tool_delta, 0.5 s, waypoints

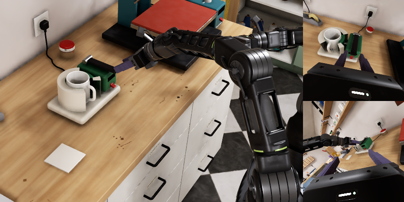R 288 979 1504, -96 7 -28, -22 43 88, 110. L -35 1022 1436, -64 67 38, 51 0 86, 44. Camera 2062, 4 63 77, 100 -6 0

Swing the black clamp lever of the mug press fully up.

R500500500500500500500 L501500539
